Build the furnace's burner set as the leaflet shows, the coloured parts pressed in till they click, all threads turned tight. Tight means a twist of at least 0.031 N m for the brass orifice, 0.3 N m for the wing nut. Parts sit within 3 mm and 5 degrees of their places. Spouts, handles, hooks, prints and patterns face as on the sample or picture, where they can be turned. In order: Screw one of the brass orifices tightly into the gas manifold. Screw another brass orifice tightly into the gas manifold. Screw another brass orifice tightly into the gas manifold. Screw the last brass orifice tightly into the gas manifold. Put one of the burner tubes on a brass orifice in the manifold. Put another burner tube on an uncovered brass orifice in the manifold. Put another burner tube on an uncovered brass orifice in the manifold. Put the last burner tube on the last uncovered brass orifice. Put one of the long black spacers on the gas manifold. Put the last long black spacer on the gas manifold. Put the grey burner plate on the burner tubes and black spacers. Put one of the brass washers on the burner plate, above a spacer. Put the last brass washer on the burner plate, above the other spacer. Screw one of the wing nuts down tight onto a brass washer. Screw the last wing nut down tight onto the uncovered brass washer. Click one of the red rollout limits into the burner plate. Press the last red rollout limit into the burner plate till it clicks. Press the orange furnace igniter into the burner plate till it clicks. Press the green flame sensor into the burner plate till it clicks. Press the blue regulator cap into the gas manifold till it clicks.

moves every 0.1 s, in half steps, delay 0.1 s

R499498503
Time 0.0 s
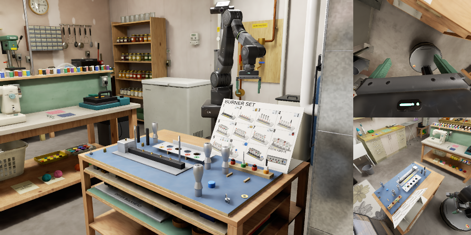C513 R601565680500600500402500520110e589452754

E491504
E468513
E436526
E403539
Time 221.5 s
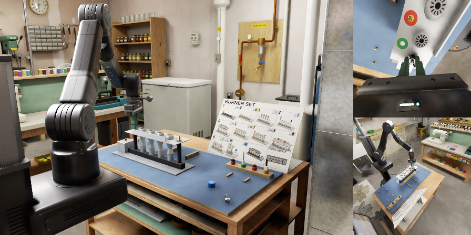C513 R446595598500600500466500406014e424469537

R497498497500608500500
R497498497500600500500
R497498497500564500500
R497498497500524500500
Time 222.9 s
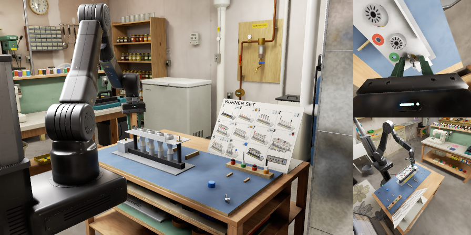C513 R445594598500600500406500466038e424470537

R500472497500450500500
R501472496500418500500
R500480497500400500500
R500490497500396500500
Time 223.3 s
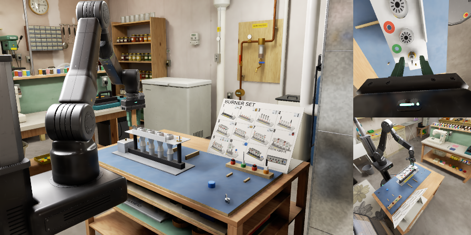C513 R445589598500600500431500427038e423467535

R500496497500394500500
R500498497500394500500
R500498497500394500500
R500500497500394500500
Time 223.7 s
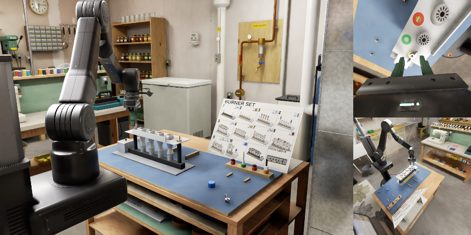C513 R445589598501600500514500401038e423467534

R501500496499394502500
R501498496499394502500
R501498498500396500500
R501498498502396501500
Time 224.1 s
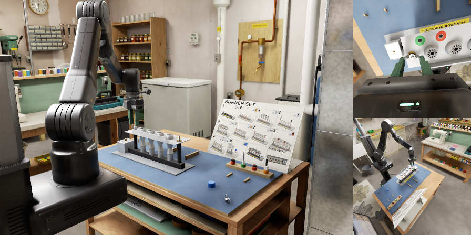C513 R445589598500600500581500441038e423467534

R500502497500396500500
R500506497500402500500
R500516497500422500500
R500528497500450500500
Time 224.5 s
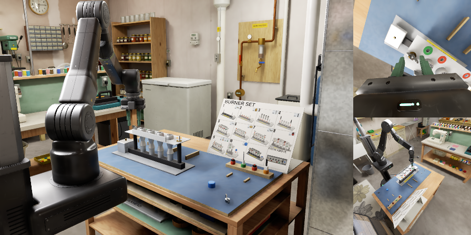C513 R445590598500600500600500501038e423467535

R500526497500474500500
R500512497500490500500
hold
hold
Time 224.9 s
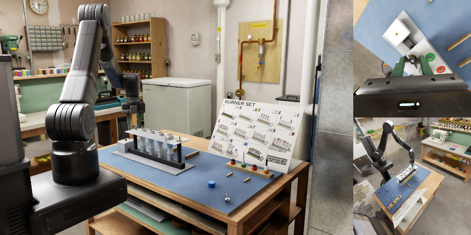C513 R445595598500600499598500519038e424470538

R500498497502500501472
hold
hold
hold
hold
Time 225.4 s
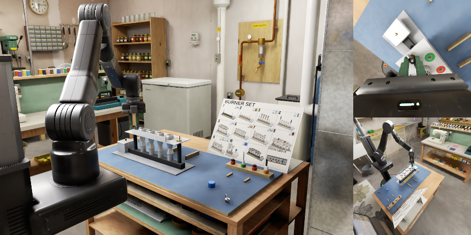C513 R446595598500600500598500519015e424470537

hold
R498496499500508500495
R498498499500544500500
R498498499500582500500
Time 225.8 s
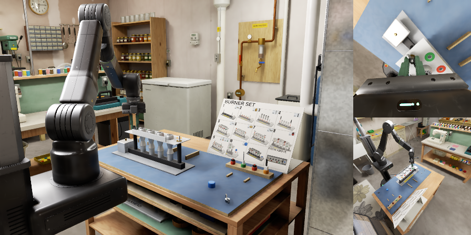C513 R446595598500600500599500513014e424470537

R498498499500600500500
R498498499500604500500
R500498497500604500500
R500498497500596500500
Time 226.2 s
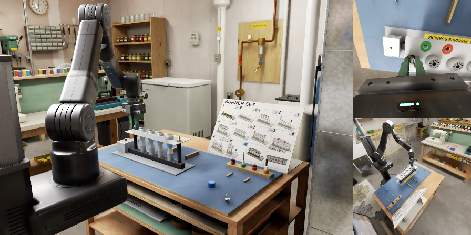C513 R446595598500600500582500443014e424470537

R500498497500560500500
R500498497500522500500
hold
hold
